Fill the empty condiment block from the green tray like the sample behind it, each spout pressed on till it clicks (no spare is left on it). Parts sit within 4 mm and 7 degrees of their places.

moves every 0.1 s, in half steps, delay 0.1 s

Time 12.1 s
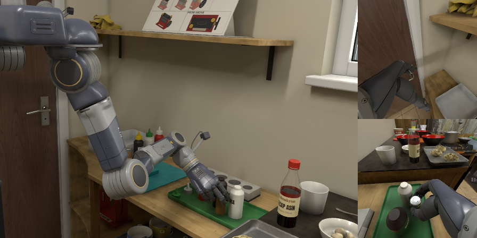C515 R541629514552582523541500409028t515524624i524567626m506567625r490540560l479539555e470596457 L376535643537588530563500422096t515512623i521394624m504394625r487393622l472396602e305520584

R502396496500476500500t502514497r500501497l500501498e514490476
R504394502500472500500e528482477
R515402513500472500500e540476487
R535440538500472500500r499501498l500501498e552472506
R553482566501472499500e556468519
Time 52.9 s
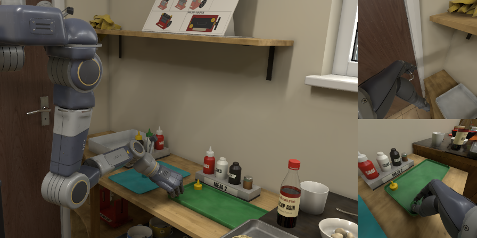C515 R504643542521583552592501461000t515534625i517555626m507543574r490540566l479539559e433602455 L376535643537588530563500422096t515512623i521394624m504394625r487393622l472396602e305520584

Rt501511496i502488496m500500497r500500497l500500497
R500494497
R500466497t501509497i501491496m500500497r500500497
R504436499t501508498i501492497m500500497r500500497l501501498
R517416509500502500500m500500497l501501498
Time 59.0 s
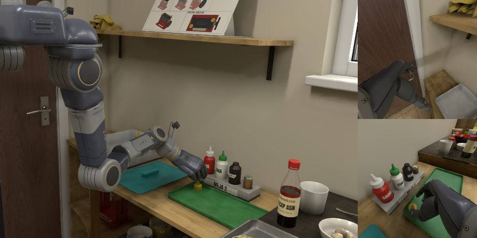C515 R524635561527581551589500454022t515522625i515572625m507544574r491540565l479539560e450601477 L376535643537588530563500422096t515512623i521394624m504394625r487393622l472396602e305520584

R500498497
hold
R500502497t500505500i500496500
R504516504t500506500
R507530513503500500500i500496500
R507534513t500505500i500495500
R504530504t500505500
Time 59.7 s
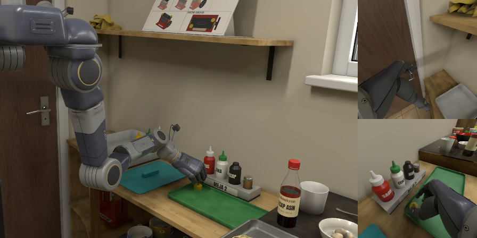C515 R524639562527581552589500454015t515527625i515569625m507544574r491540565l479539560e450601478 L376535643537588530563500422096t515512623i521394624m504394625r487393622l472396602e305520584

R501516499t500505500i500495500
R500504497t500505500i500495500
Rt499505500i500495500
Rt500505500i501495500
Rt500505500i501495500
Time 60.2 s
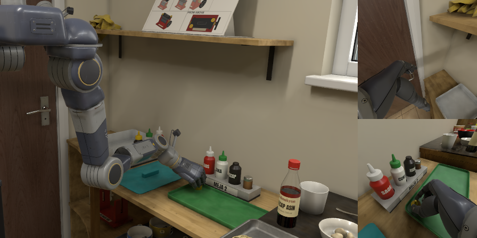C515 R525643563527581552589500454003t515535625i515561625m507544574r491540565l479539560e451600479 L376535643537588530563500422096t515512623i521394624m504394625r487393622l472396602e305520584

Rt500505500i500495500
Rt500502500
Rt500505498i500496498m500500499
Rt501509496i502492496m500500497r499501498l500500498
Rt501513495i502489495r500500497l501500497
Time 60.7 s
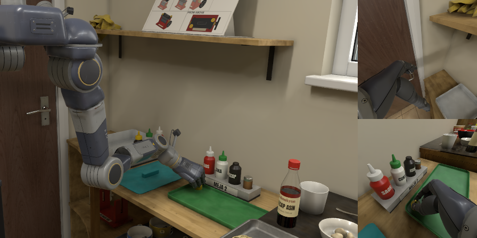C515 R525643563527581552589500454000t515537625i516558626m507544574r490540565l479539560e451600479 L376535643537588530563500422096t515512623i521394624m504394625r487393622l472396602e305520584

R500500497t501511496i502489496m500500497
Rm500500497r500500497l501501497
R500500497m500500497r500500497
Rm500500497l500500498
Rm500500497r500500497l500500498
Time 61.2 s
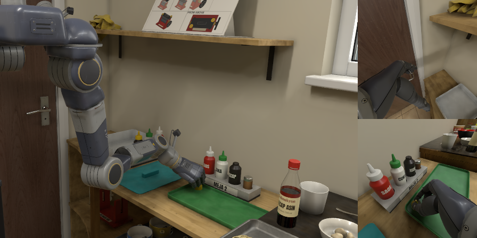C515 R525643563527581552589500454000t515539624i516557625m507544569r490540561l479540555e451600479 L376535643537588530563500422096t515512623i521394624m504394625r487393622l472396602e305520584

hold
R503484497500502500500t501509497i501491497m500500497r500501497l500501498
R506458497500506500500t501507498i501492498m500500497l500501498
R517434498500512500500i501493498
R533420500500522500500t501506498r499501499
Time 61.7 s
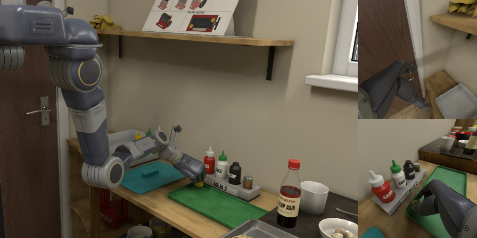C515 R527635563530581551586500449000t515538624i516557625m507544564r491541557l478541552e452600481 L376535643537588530563500422096t515512623i521394624m504394625r487393622l472396602e305520584

R551420502500528500500i501494498r499502500
R565428502500530500500e550468560
R572436501500532500500i501495498m500500501r500501501e554460561
R576438500500532500500t502506498r500500501l500500501
R578444502500530500500
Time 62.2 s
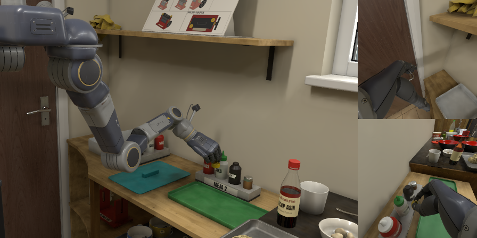C515 R543618564541581542571500429000t515538624i516558625m507544564r490543557l478541552e462593493 L376535643537588530563500422096t515512623i521394624m504394625r487393622l472396602e305520584

R578452502500530500500t501505499
R565474500501526499500m500500501
R543502499501516499500
R521518497500508500500i500495499
R507516496
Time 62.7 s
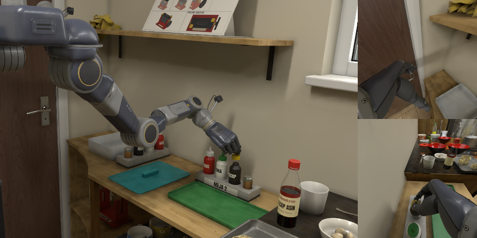C515 R559612564549581532554500416000t515538624i516558625m507544566r490542558l478541553e473579507 L376535643537588530563500422096t515512623i521394624m504394625r487393622l472396602e305520584

R500510497
hold
hold
hold
R500502497499500499500
R497504497
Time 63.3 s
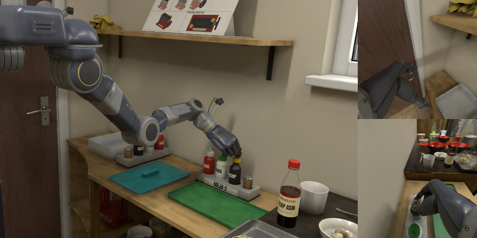C515 R560613565550581531553500415000t515538624i516558625m507544566r490542558l478541553e474578508 L376535643537588530563500422096t515512623i521394624m504394625r487393622l472396602e305520584

R497508497499500499500
R499514496
R500520497
R499526496
R496532496
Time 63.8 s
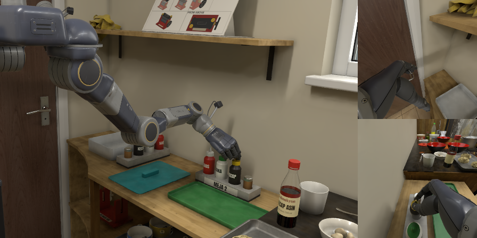C515 R560617564551581530553499415000t515538624i516558625m507544566r490542558l478541553e474578508 L376535643537588530563500422096t515512623i521394624m504394625r487393622l472396602e305520584

R496544493
R496546493
R497540494
R500524497
R503508497
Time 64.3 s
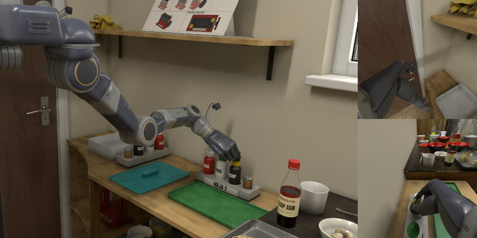C515 R559617564553579531553498415000t518538624i517558625m507544566r490542558l478541553e474578508 L375535642538588530563500422096t515512623i521394624m504394625r487393622l472396602e305520585

R503496497
R500488497
R499488496
hold
hold
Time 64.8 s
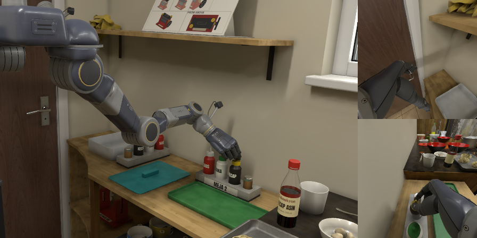C515 R560616565550581530553499415000t515538624i516558626m507544566r490542558l478541553e474578508 L377536643537588530563500422096t515512623i521394624m504394625r487393622l472396602e305520584

hold
hold
hold
hold
Rt502506498r500499501
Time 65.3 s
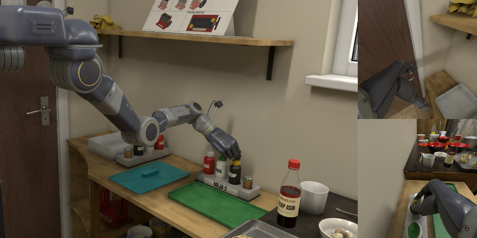C515 R560616565550581530553499415000t515538624i516558626m507544566r490542558l478541553e474578508 L376535643537588530563500422096t515512623i521394624m504394625r487393622l472396602e305520584

hold
hold
hold
R500500497t501504499i500496499
R500502497t500501500i500499500
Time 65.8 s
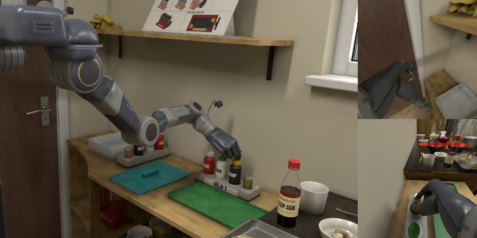C515 R560616564550581530553499415000t516538624i516558626m507544566r490541559l478541553e474578508 L376535643537588530563500422096t515512623i521394624m504394625r487393622l472396602e305520584

Rt500499500i500501500
R499496496t500498500i500502500
R497480494t500496500i500503500
R496460493t500495500i499505500
R492438491t500487500i499511500m500500502r500500502l501499502
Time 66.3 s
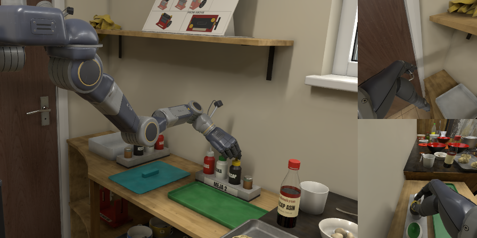C515 R559613564550581531553499415002t516535624i516561626m507545566r490541559l478541553e474578508 L376535643537588530563500422096t515512623i521394624m504394625r487393622l472396602e305520584

R486424485t500482500i500516500m499501504r500500503l501498503
R477416478i500512500m499499506r500500504l500499502
R471416472l500500502
R466420469m500499504r500500502l500500502
R464428468r500500502
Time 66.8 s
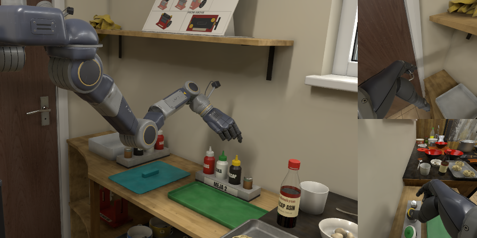C515 R555594561550581531553499416027t515518624i515576626m506544572r490541563l478540556e473580506 L376535643537588530563500422096t515512623i521394624m504394625r487393622l472396602e305520584

R473444474m500500502l500500502
R484462482r500500502
R490480490r500499501l500500502
R495488494r500499501
R497494494
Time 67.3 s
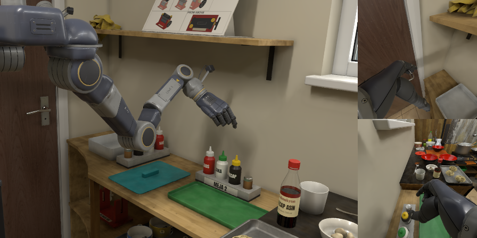C515 R548581555550581531553499415029t515516624i515577626m506543574r490541565l478540559e472581506 L376535643537588530563500422096t515512623i521394624m504394625r487393622l472396602e305520584

R499498496
Rl501500500
hold
hold
hold
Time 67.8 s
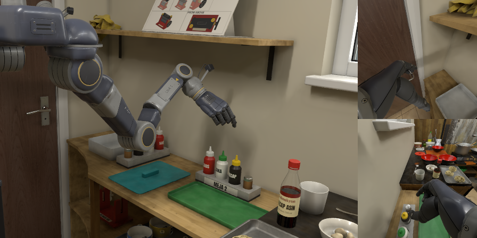C515 R548580555550581530553499415029t515516624i515577626m506543574r490540566l479540559e472581506 L376535643537588530563500422096t515512623i521394624m504394625r487393622l472396602e305520584

hold
hold
hold
hold
hold
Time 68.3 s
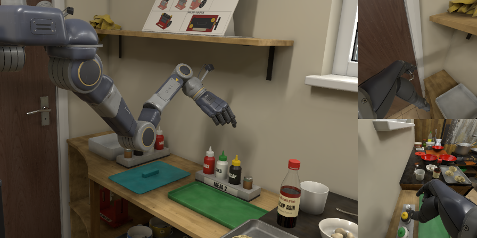C515 R548581555550581530553499415029t515516624i515577626m506543574r490540566l479540559e472581506 L376535643537588530563500422096t515512623i521394624m504394625r487393622l472396602e305520584

done
